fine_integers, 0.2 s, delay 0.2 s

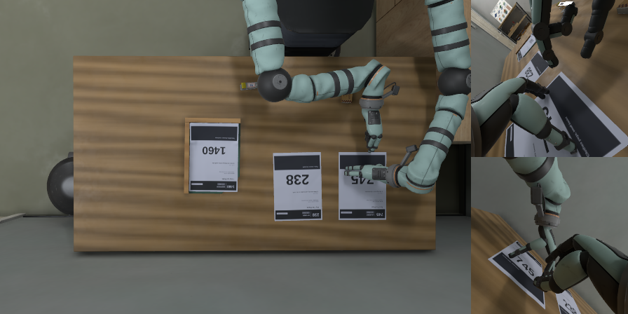R 569 108 66, 61 1 -79, 79 1 61, 18, tips 13 18 104, 13 61 105, 6 37 62. L 648 108 13, 0 -1 -100, -1 100 -1, 81, tips 13 11 103, 18 -89 104, 3 -89 105. Base. Camera 599 -307 1313, 1 2 -100, 0 100 2
56894,10798,6603,18371,18522,6331,1832,1276,1786,10443,1261,6076,10543,569,3680,6213,64753,10814,1276,137,-31410,125,8060,1293,1082,10306,1772,-8922,10418,301,-8929,10520,0,0,0

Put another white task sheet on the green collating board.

56920,10793,6550,18313,18473,6387,1844,1253,1833,10458,1214,6110,10550,567,3679,6223,64734,10801,942,143,-31413,115,8060,1292,1102,10360,1824,-8886,10466,307,-8948,10517,-3,-5,2
